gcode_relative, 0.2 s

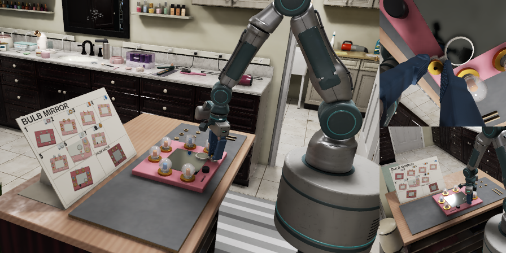R 395 186 60, 7 -2 -100, 92 -38 7, 25. Base. Camera -321 1061 609, 65 -67 -37, -70 -71 6

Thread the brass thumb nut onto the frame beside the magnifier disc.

G91 G1 X-2.0 Y-2.2 Z-0.1 A0.0 B0.0 C-12.4 S15.2
